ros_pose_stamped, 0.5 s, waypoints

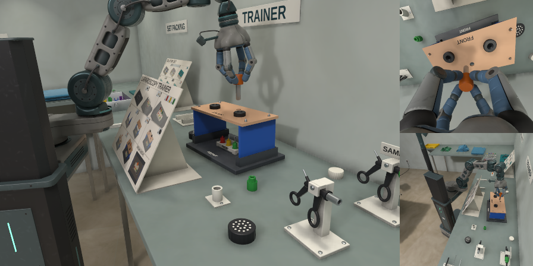R 60 -632 261, -1 -16 -99, 82 -57 8, 27, tips 0 -23 157, 23 0 158, 0 22 157, -23 0 157. Base. Camera -896 -432 390, 95 -7 -30, -9 -100 -5
pose: {position: {x: 0.0597, y: -0.6319, z: 0.2610}, orientation: {x: 0.885, y: 0.458, z: -0.040, w: 0.068}}
gripper: {position: 0.0265}
thumb: {thumb_x: 0.0000, thumb_y: -0.0231, thumb_z: 0.1567}
index: {index_x: 0.0227, index_y: 0.0000, index_z: 0.1576}
middle: {middle_x: 0.0000, middle_y: 0.0224, middle_z: 0.1568}
ring: {ring_x: -0.0226, ring_y: 0.0000, ring_z: 0.1575}
base: {forward: 0.0000, left: 0.0000, turn_left: 0.000}

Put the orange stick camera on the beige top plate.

pose: {position: {x: 0.0798, y: -0.6356, z: 0.2492}, orientation: {x: 0.875, y: 0.475, z: -0.028, w: 0.091}}
gripper: {position: 0.0122}
thumb: {thumb_x: 0.0000, thumb_y: -0.0106, thumb_z: 0.1509}
index: {index_x: 0.0004, index_y: 0.0000, index_z: 0.1460}
middle: {middle_x: 0.0000, middle_y: 0.0035, middle_z: 0.1468}
ring: {ring_x: -0.0005, ring_y: 0.0000, ring_z: 0.1458}
base: {forward: 0.0001, left: 0.0000, turn_left: 0.000}
